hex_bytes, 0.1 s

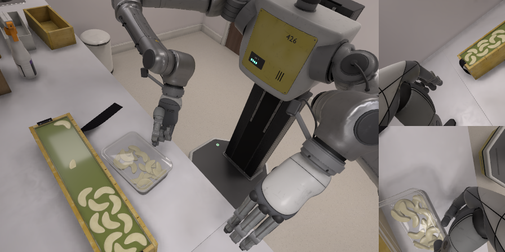R -22 564 433, -19 34 -92, 7 94 33, 14, tips 16 30 122, 18 72 124, 7 47 80, -11 43 71. L 185 423 186, 0 100 0, 77 0 64, 104, tips 9 10 133, 25 -112 135, 7 -113 135, -11 -113 131. Camera 632, 11 74 67, 99 -14 0

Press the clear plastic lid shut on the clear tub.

81782379C800800800DEF800800800800800800800800800800800800800800800800800800000800800800800800800800800800800800800
